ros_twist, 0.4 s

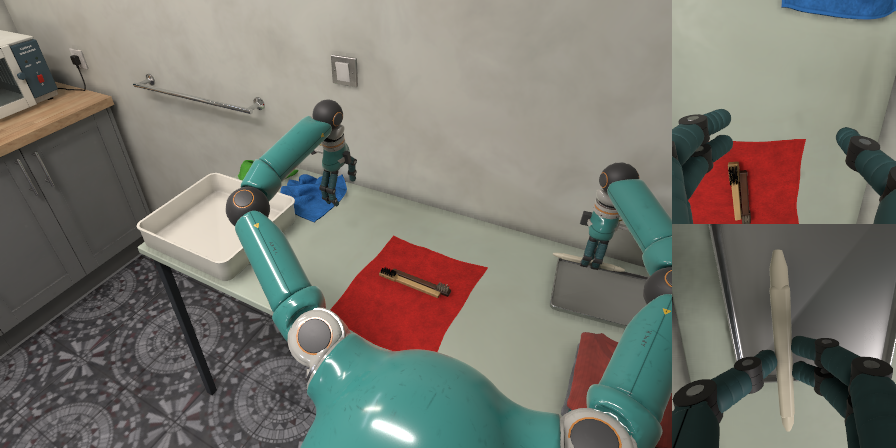R 683 -187 75, 1 0 -100, -100 -5 -1, 9, tips 0 -14 145, 12 13 146, -12 13 146. L 573 439 185, 17 -1 -99, 98 -9 17, 85, tips 0 52 146, 12 -50 147, -12 -50 147. Base. Camera -351 -107 899, 67 42 -61, 48 -87 -6

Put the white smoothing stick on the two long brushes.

right_twist: {linear: {x: 0.000, y: 0.000, z: 0.000}, angular: {x: 0.00, y: 0.00, z: 0.00}}
right_gripper: {position: 0.000}
right_thumb: {thumb_x: 0.000, thumb_y: 0.000, thumb_z: 0.000}
right_index: {index_x: 0.000, index_y: 0.000, index_z: 0.000}
right_middle: {middle_x: 0.000, middle_y: 0.000, middle_z: 0.000}
left_twist: {linear: {x: 0.000, y: 0.000, z: 0.000}, angular: {x: 0.00, y: 0.00, z: 0.00}}
left_gripper: {position: 0.085}
left_thumb: {thumb_x: 0.000, thumb_y: 0.000, thumb_z: 0.000}
left_index: {index_x: 0.000, index_y: 0.000, index_z: 0.000}
left_middle: {middle_x: 0.000, middle_y: 0.000, middle_z: 0.000}
cmd_vel: {linear: {x: -0.004, y: 0.070}, angular: {z: -0.018}}
